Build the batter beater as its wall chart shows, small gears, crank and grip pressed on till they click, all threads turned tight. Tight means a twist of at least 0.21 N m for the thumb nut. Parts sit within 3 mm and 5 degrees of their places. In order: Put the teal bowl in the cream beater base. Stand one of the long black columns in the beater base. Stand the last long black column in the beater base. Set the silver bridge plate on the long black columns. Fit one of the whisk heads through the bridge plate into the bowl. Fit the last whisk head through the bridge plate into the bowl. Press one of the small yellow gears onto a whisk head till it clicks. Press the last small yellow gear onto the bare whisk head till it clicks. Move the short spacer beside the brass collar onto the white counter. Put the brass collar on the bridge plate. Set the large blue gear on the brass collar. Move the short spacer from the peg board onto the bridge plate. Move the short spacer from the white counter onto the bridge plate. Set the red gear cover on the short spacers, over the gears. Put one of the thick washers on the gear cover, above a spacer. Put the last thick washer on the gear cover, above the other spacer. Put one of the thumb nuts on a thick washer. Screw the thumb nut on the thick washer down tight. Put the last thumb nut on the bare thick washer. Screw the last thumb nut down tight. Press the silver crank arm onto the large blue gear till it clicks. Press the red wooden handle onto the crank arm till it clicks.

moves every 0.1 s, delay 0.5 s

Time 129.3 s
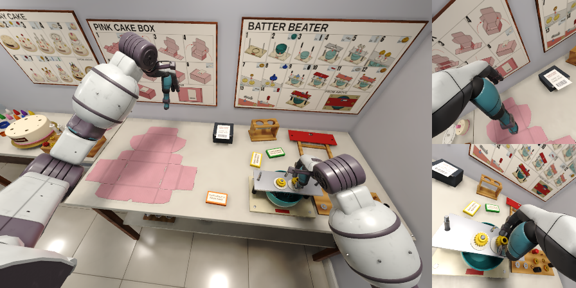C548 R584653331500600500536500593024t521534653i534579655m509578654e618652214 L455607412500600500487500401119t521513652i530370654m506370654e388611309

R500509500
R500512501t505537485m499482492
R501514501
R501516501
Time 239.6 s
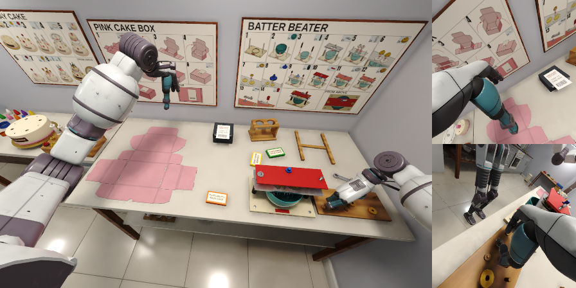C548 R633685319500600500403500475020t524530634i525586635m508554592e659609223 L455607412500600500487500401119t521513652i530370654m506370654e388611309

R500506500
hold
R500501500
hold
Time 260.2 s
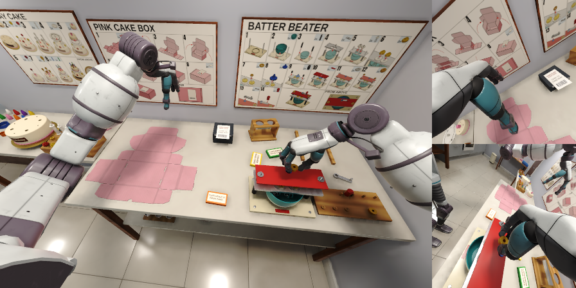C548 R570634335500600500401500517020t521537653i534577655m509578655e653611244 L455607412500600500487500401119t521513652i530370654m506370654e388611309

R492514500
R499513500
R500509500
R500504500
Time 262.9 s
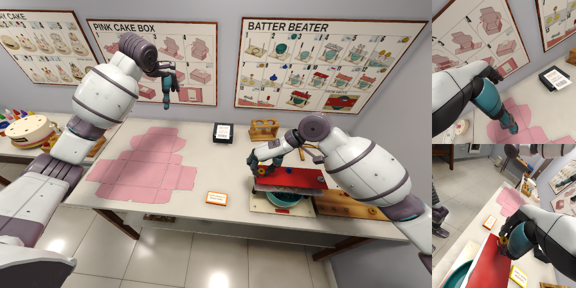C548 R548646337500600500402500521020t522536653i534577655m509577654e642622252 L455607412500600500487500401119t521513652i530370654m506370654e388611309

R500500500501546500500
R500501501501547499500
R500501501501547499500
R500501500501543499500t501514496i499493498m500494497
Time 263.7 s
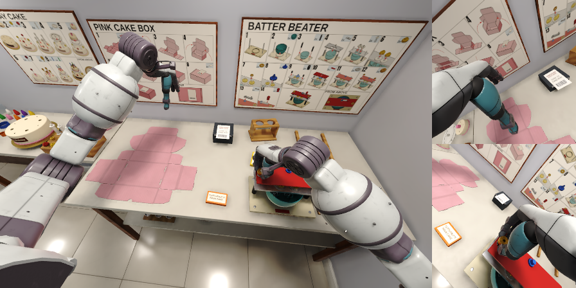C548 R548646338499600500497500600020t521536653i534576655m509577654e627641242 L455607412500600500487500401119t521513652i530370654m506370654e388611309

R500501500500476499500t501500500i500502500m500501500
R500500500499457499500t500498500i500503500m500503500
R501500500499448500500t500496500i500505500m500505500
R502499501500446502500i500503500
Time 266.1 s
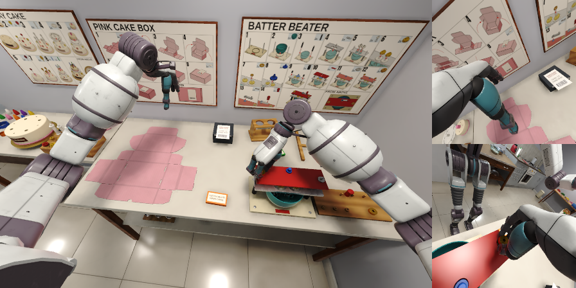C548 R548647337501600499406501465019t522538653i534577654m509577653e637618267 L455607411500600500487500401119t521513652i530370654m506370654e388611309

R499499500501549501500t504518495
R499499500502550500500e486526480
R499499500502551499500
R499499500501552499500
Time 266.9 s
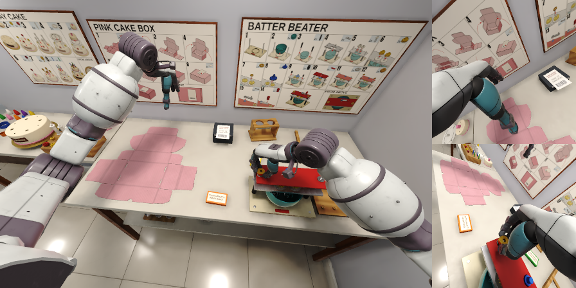C548 R548647337500600499457501590019t521538653i534577654m509577654e639630242 L455607412500600500487500401119t521513652i530370654m506370654e388611309

R500500500500497499500t501500500i500501500m500501500
R500500500500484499500i500501500m500501500
R500500501500465499500t500500499i500502500m500502500
R501500501500453500500t500497500i500504500m500504500
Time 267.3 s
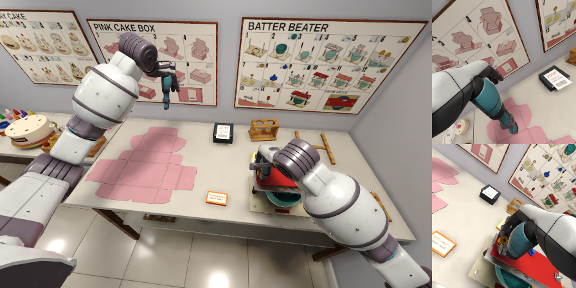C548 R548647337499600500509500600021t520536653i534577654m509578654e626642244 L455607412500600500487500401119t521513652i530370654m506370654e388611309

R502500500499449501500t499497499i500503500m500503500
R502500500499449501500i500501500
R501500501499450501500t500499500i500501500e518473514
R500499501499450502500m500501500
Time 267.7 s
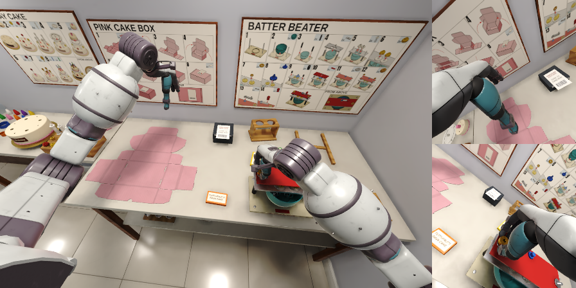C548 R548647338501600500484500599024t522534653i534579654m509580654e633637243 L455607412500600500487500401119t521513652i530370654m506370654e388611309

R500500501498450502500i500502500
R501499501499449501500t500501500
R500500501499449501500e482497541
R500500501498448500500t500504500i499498501m500497500
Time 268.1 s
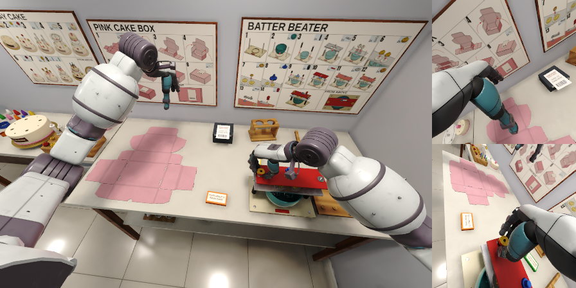C548 R548647337502600500422501562030t521532653i534581654m509583654e645622246 L455607412500600500487500401119t521513652i530370654m506370654e388611309

R499500500498448499500t500505500i499494500m500496500
R499498501499460499500i500496500m500496500
R499499500499480499500t500504500i500495500m500496500
R500500499498494499500t500499500i500501500m500496500
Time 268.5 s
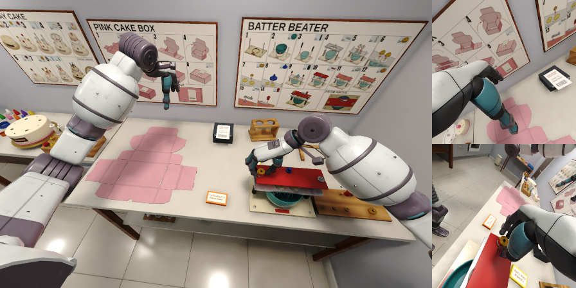C548 R548647338500600501400500494031t521532653i534583654m509584654e642618259 L455607412500600500487500401119t521513652i530370654m506370654e388611309

Rt500503499i500499500m500499500
Rt501510498i499497499m500498499
R500501500500511500500
R500500500500531500500t502511497i499496498m500497498
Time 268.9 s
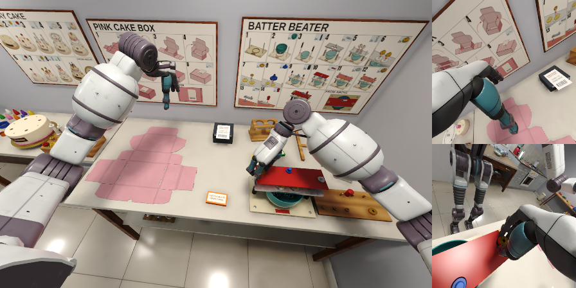C548 R548646337500600501418500443023t521535653i534579655m509579654e635616272 L455607411500600500488500401119t521513652i530370654m506370654e388611309

R500500499501547500500t501512496i499495498m500496498
R500500499501552501500t501513496i499494498
R500500499501552501500t502515496m500495498
R499500500501551501500i499493498
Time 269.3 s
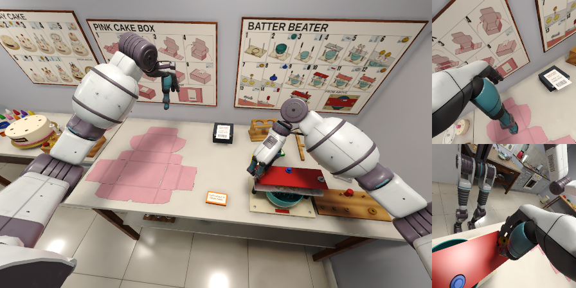C548 R548647337500600500415500447021t521537653i533578654m509577654e635616272 L455607412500600500487500401119t521513652i530370654m506370654e388611309

R499499500502550501500t503515496m500494498e509509464
R499499500502549501500t502516496
R499500500502548500500
R499500500502550500500e480529486
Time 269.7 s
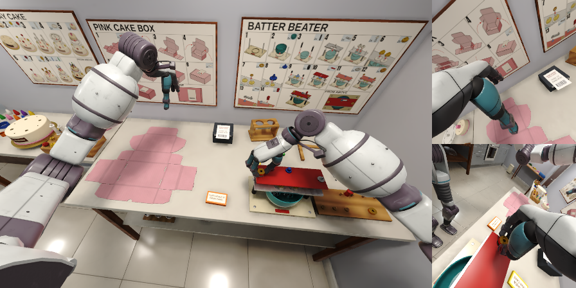C548 R548647338501600499401501515019t521538652i533578654m509577653e644618256 L454607412500600500487500401119t521513652i530370654m506370654e388611309

R499500500502552500500
R499500501501553500500
R499500501501546499500t502510498i499495499m500496499
R499500501501526498500t501502500i500499500m500499500
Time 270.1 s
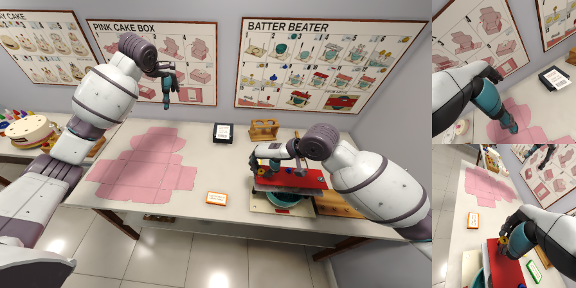C548 R548647337500600498435501576019t521538653i534578654m509577653e645623244 L454607411500600500487500401119t521513652i530370654m506370654e388611309

R500500501501507498500t501500500i500501500m500501500
R500500501500498499500t501500500
R500500500500490499500i500502500m500501500
R500501500500473499500t501500500m500502500
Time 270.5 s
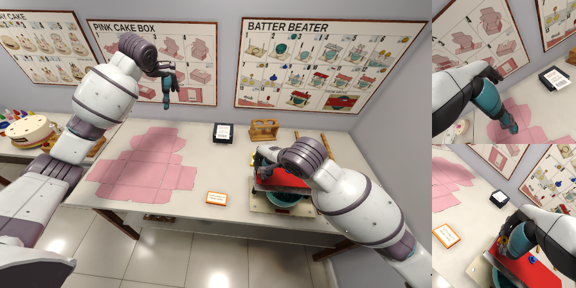C548 R548647337498600499502501600019t520538653i534578654m509577654e630638244 L455607412500600500487500401119t521513652i530370654m506370654e388611309

R500501500500457499500t500498499i500503500m500503500
R501500500500450500500t500498499i500502500m500503499
R502499501499449501500i500501500
R501499501499450502500i500499500m500501500
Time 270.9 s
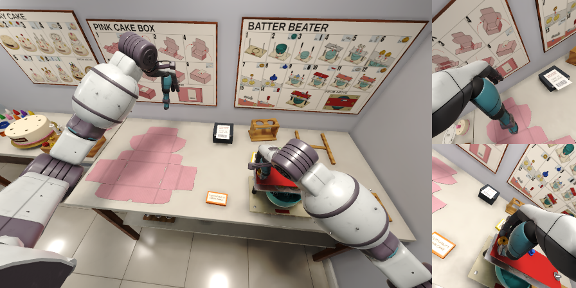C548 R548646337500600500503500600023t521535653i534579654m509578654e629639244 L455607412500600500487500401119t521513652i530370654m506370654e388611309

R501499502499451502500t500499500i500501500m500501501e511477517
R500500501499451502500m500501501
R500499501499451501500t500499501m500501501
R500500501498450501500i500501501
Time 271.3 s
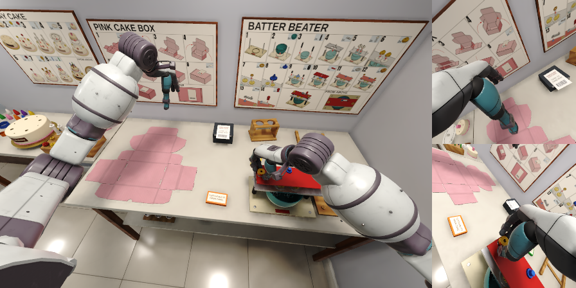C548 R548647337503600500440502580028t521533653i534582654m509582653e644624244 L454607412500600500487500401119t521513652i530370654m506370654e388611309

R500499501498449501500t500500501m500499501
R500499501498448500500t500504500i500497500m500495500
R499499501499452499500t500506500i500494500m500495500
R499499501499469499500t500506500m500494500
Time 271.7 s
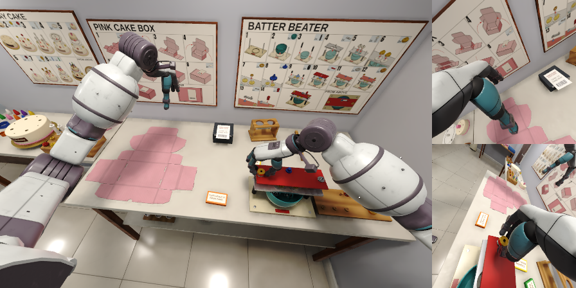C548 R548647337501600501402501521030t521532653i534582654m509583654e646616253 L455607412500600500488500401119t521513652i530370654m506370654e388611309

Rt501500500i500495500m500496500
R500500499t501506498i499497499m500498499
Rt501513496i499494497m500496497
Rt502519494i498493497m500494497
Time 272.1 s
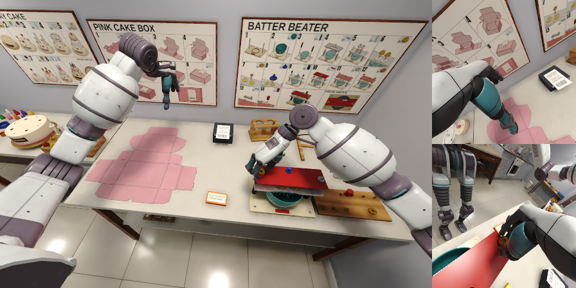C548 R548647337500600501413500451024t521535653i534580655m509579655e638614270 L455607412500600500488500401119t521513652i530370654m506370654e388611309

Rt502518495
R500499499500511500500i499492498
R500499499500531500500t501511498i499494499m499496499
R500500499500546500500
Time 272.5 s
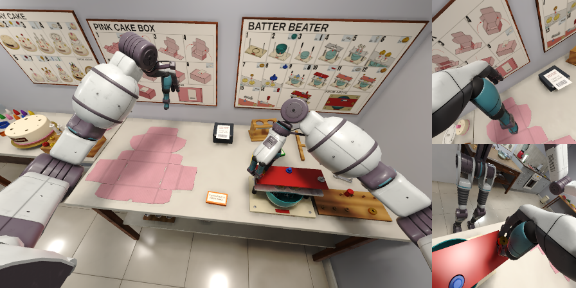C548 R548647338500600500418500442021t521536653i534578655m509576654e636614274 L455607412500600500487500401119t521513652i530370654m506370654e388611309

R501500499501552501500t502514496i499493498
R500500499501552501500t503516496m500495498e521505454
R500500499501550501500t503517495i499492497m500494497
R499500500502548501500m500493497
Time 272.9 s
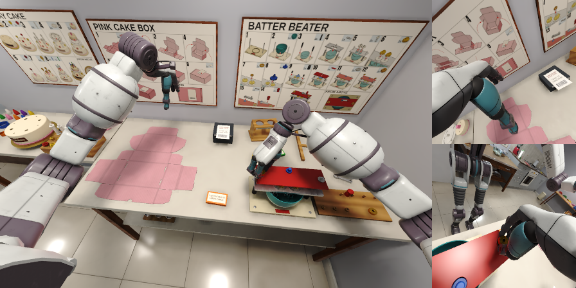C548 R548647337501600500408501460020t521537653i534578654m509576654e639615269 L455607412500600500487500401119t521513652i530370654m506370654e388611309

R499500500502547501500
R500499499502548501500m500494498e493520478
R499499500502549500500
R499500500501550500500
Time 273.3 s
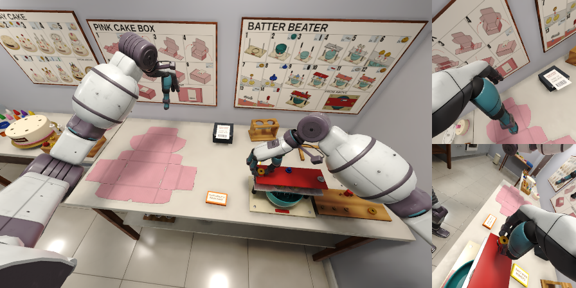C548 R548647338501600498405502532019t520538653i534578654m509576654e646616252 L455607412500600500487500401119t521513652i530370654m506370654e388611309

R499499500501551500500
R499499500501549499500t502513496i499494498m500495498
R499500501501530499500t501504499i500498499m500498499
Rt500499500i500501500m500501500
